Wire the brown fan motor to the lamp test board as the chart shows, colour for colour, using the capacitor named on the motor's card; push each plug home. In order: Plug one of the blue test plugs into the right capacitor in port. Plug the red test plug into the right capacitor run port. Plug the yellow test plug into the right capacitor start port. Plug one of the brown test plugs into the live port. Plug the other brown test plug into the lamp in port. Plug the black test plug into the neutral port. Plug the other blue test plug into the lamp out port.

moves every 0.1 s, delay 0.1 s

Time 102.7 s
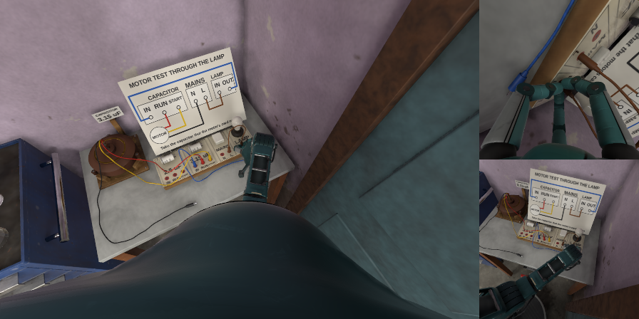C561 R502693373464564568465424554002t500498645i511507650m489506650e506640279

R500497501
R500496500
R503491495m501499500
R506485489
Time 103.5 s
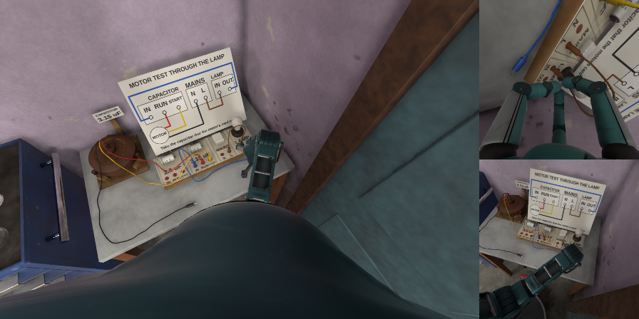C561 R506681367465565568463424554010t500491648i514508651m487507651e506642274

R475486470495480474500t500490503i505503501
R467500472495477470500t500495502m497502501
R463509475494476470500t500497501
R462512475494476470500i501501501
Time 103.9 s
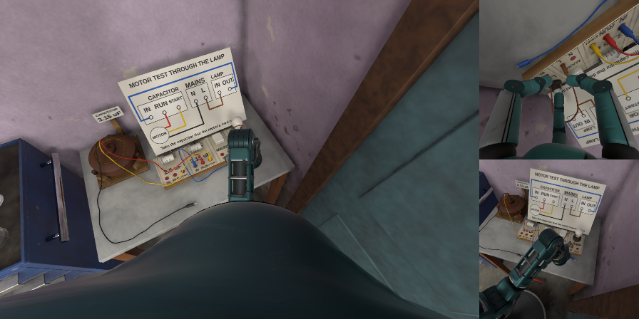C561 R496677354476581554425449542029t500478652i520511652m480511652e500643269

R463513475494476470500
R463513474494475470500
R463512473495475471500
R464512472495476471500
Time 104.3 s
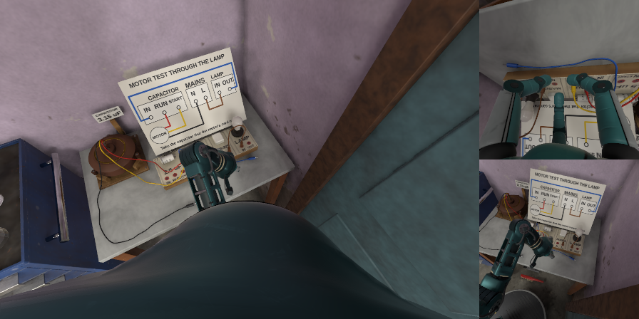C561 R481682343497591541401490513031t500476652i521512653m480512652e492644264

R464513470495476471500
R465513468495476471500
R466513466496475472500
R467513465496475472500
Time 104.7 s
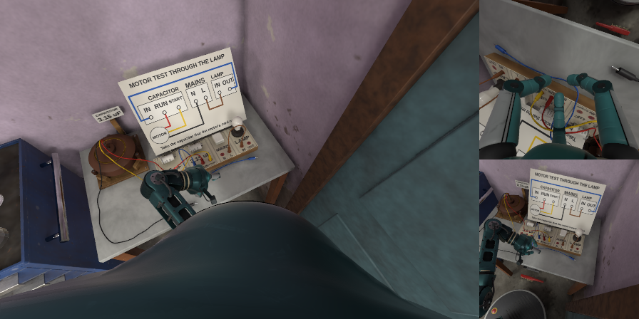C561 R467687330522590538407531479031t500476652i521512653m480512652e486645260

R470513465497478474500
R474512468497481478500
R480512472497484482500
R486511477498488486500
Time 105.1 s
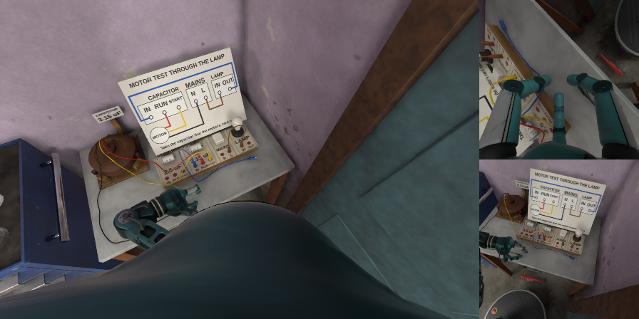C561 R456692317540580545435559453031t500476652i521512653m480512652e480644255

R491508484499492491500
R494505490499495495500
hold
hold
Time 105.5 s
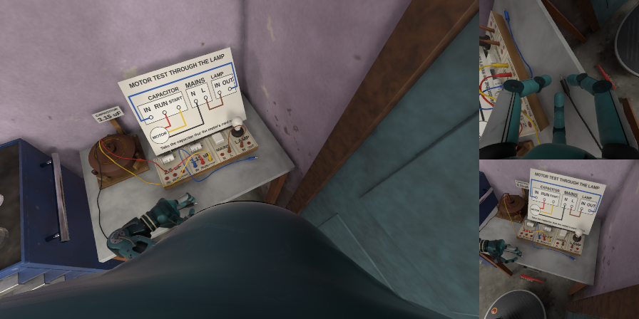C561 R452695311545575548448566445031t500476652i521512653m480512652e477643253

hold
hold
hold
R498504505
R496508510
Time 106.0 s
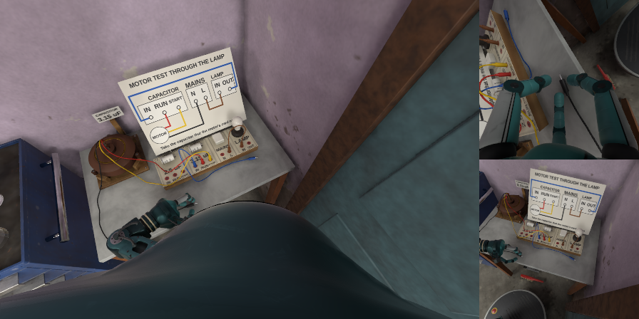C561 R452695311545576548448566445031t500476652i521512653m480512652e477643253

R496509510
R497508505
R499508502
R500506500t500502500i497498500m502499500
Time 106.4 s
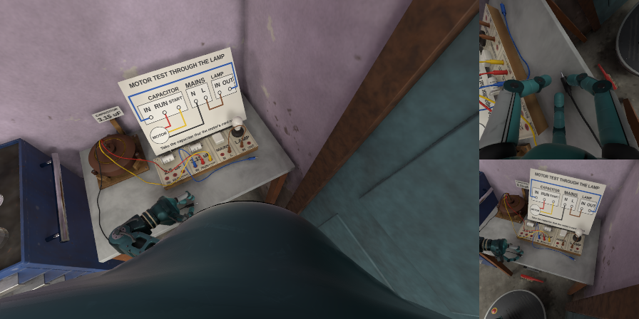C561 R451699314545576548448566445031t500476652i521512653m480512652e474642255

R500505499t500508500i492495500m507496500
R499504499t500512500i489494500m511494500
R499504499t500505500i498499500m503498500
R499503499t500505497i492495495m508495495
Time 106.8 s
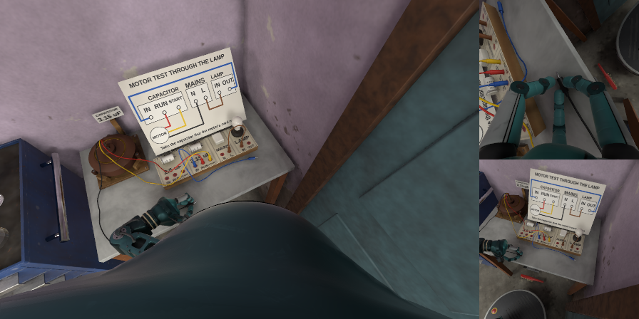C561 R450700314545575548448566445013t500485652i513507653m487508653e472642256

R499503499499500499500t500511493i483490489m517490489
R499503499t500518488i475485481m525486481
Rt500516490i474485480m526485481
Rt500508495
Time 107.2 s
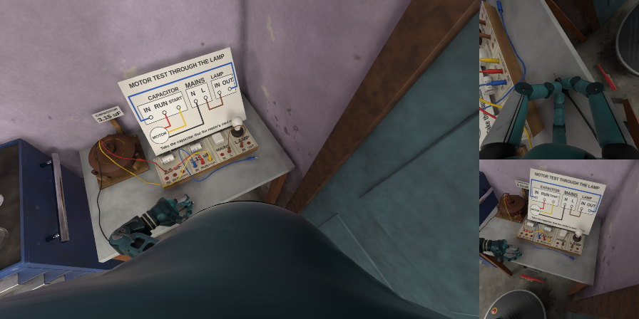C561 R450701313545575548449566445001t500498644i510506651m489506650e471641256

Rt500505497
Rm525486481
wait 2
R500497499t500504498
R500491499i474486480
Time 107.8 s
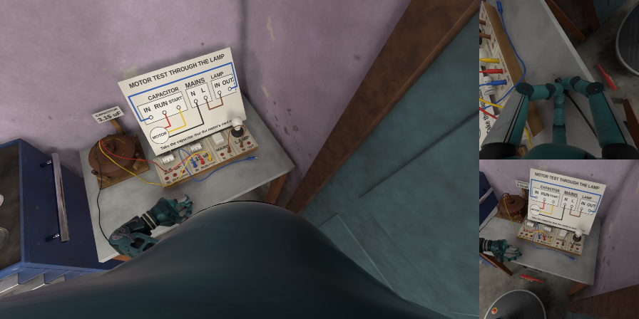C561 R450701313545575548449566445000t500499644i510506650m489506650e471641256

R501483502500500502500t500505497
R504478507501503506500
R510477517503509514500
R515479526505515522500
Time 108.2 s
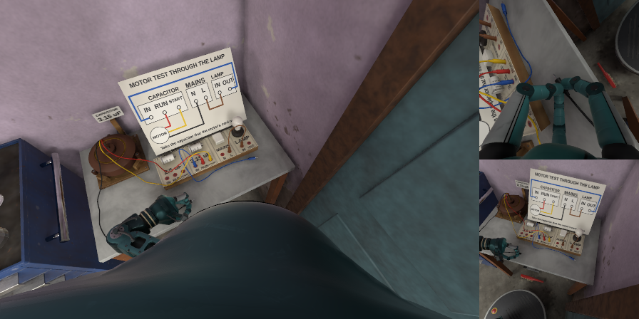C561 R451695314543577547445564446000t500499644i510506650m489506650e475642255

R519484531506519527500
R521488532507521529500
R522490531507523530500
R523490529507523530500
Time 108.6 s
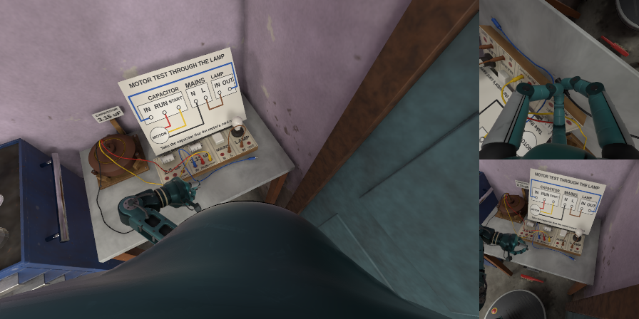C561 R457688326525586545415541467000t500499644i510506650m489506650e482644257

R523490527507523530500
R523490526507523529500
R523489524507524529500
R522488523507524528500
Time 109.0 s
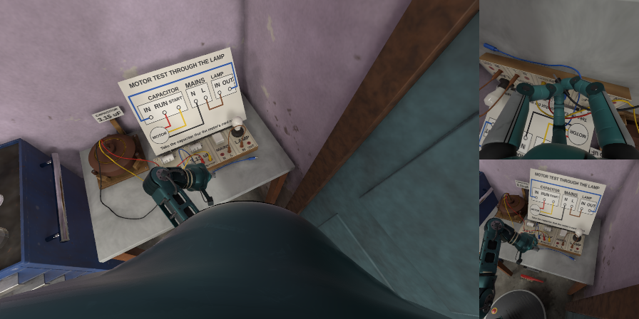C561 R466684338502587548400502501000t500499644i510506650m489506650e488645260

R522486521507525528500
R522485519507525528500
R522485518506524529500
R520485518505524529500
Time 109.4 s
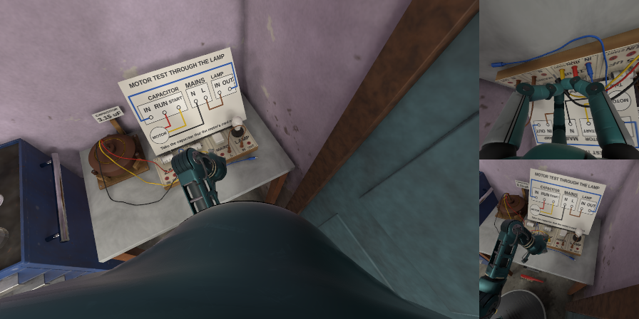C561 R474679347486579559414461533000t500500644i510506650m489506650e493645261

R517486520504524529500
R513490523504524529500
R508504525503520525500
R503518525502515519500
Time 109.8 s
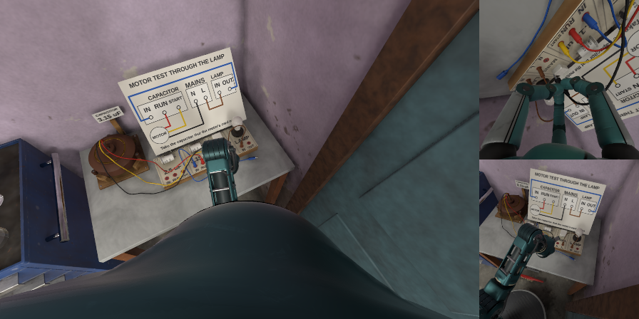C561 R481673356478567570453429553000t500500644i510506650m489506650e497645264

R500527517
R499528507
R498523501
R499514499
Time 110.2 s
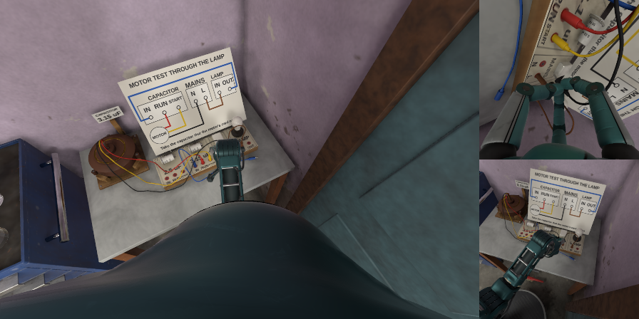C561 R482682363477562575474422557000t500500644i510506650m489506650e498644265

R500507499m525486481
Ri475486480m525486481
Rm525486481
Rm525486481
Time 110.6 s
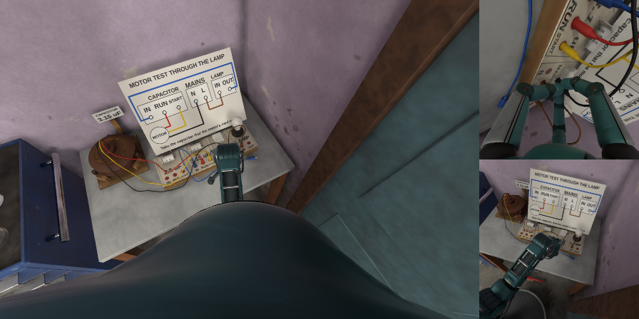C561 R482686363476562575473422557000t500500644i510506650m489506650e498645265

Ri474486480m525486481
Ri474486480m525487481
Ri474486480
Ri474486480
hold
R500501501498496495500i474486480m525487482
R500502502496493490500i474486480m525487482
R499502502497494491500i474486480m525487482
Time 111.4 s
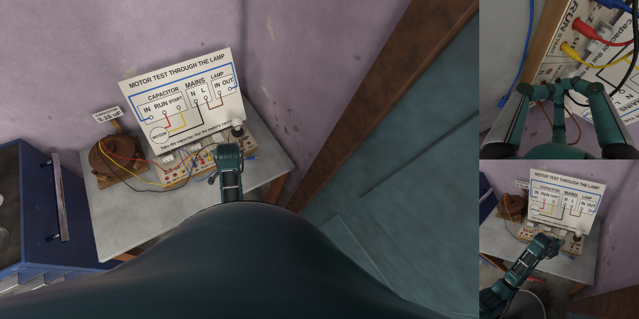C561 R482686363477564573470423557000t500500644i510506650m489506650e498644265

R499503501i474486481m525487482
R500504500i474486481m525487482
R501503500i474486480m525487482
R501504499i474486480m525487482
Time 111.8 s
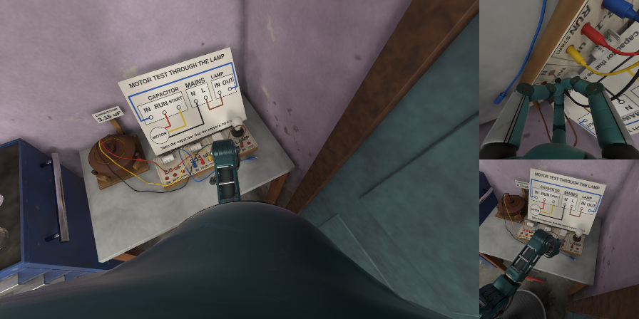C561 R482687363478567570461428557000t500500644i510506651m489506650e497644268

R500505500i474486480m525487482
R499505500i474486480m525487482
R500504500i474486480m525487482
Ri474486480m525487482
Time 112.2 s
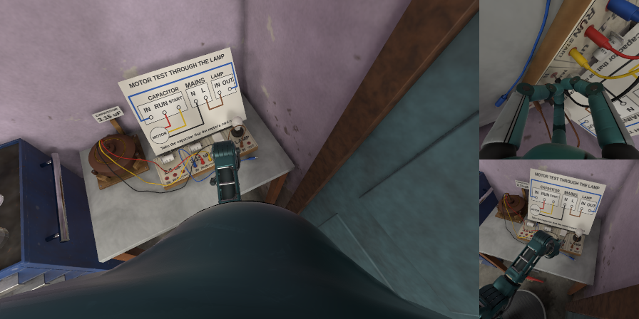C561 R482689363478567571461428557000t500500644i510506651m489506650e497644268

R500503500499500500500i474486480m525487482
Ri474486480m525487482
Ri474486480m525487482
Ri474486480m525487482
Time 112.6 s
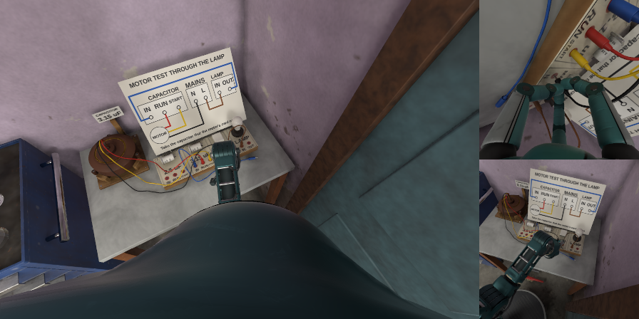C561 R482689363478567570461428557000t500500644i510506651m489506650e497644268

R500505500i474486480m525487482
R500508501i474486480m525487482
R500511500i474486480m525487482
R500511500i474486480m525487482
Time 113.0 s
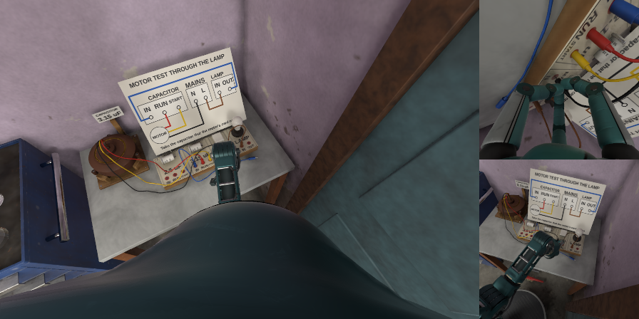C561 R482690364478567571461428557000t500500643i510506651m489506650e497644268

R500512500i474486480m525487482
R500513500i475486481m524487483
R501513500i475486481m524487483
R501513500m524486482
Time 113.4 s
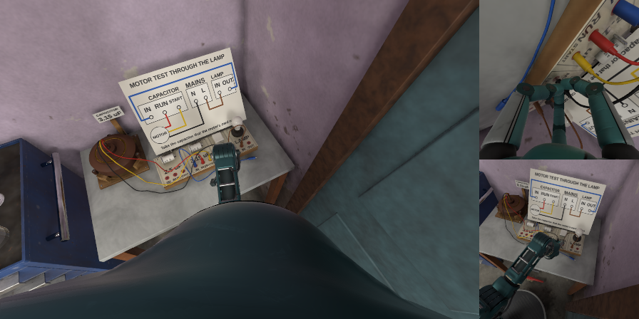C561 R482691364478566571461427556000t500500643i510506650m490506650e497644269

hold
hold
R500512500
hold
